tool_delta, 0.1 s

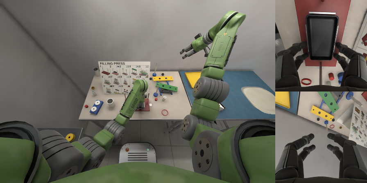R 335 383 576, -25 87 43, -86 0 -51, 35, tips 18 -26 146, 18 25 147, -18 25 147, -18 -25 147. L 20 714 358, 1 100 0, -1 0 100, 78, tips 18 47 146, 18 -47 146, -18 -47 146, -18 47 147. Base. Camera 1585, 0 83 56, 100 0 0

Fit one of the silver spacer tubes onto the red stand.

R504501503501499502501i500500500m500500500r500500500 L500500494500500500501t500501500m500500500r500501500 B500500500
